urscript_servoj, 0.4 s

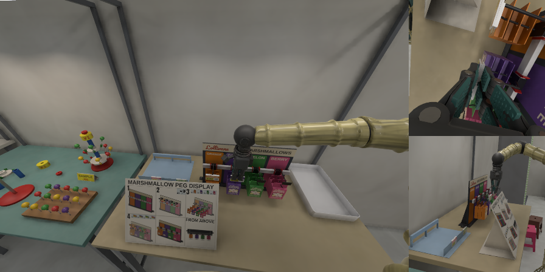R joints 114 50 67 128 -82 -77 -9, 578 -158 245, 3 0 -100, 99 -11 3, 8. Torso joints 672. Base. Camera 139 -1 760, 84 0 -55, 0 -100 0
servoj([1.9977, 0.8708, 1.1639, 2.2324, -1.4284, -1.3457, -0.1632])
rq_move(238)
set_torso([0.672])
set_base([0.000, 0.000, 0.0000])

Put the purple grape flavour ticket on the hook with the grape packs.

servoj([1.9884, 0.8684, 1.1505, 2.2344, -1.4475, -1.3312, -0.1578])
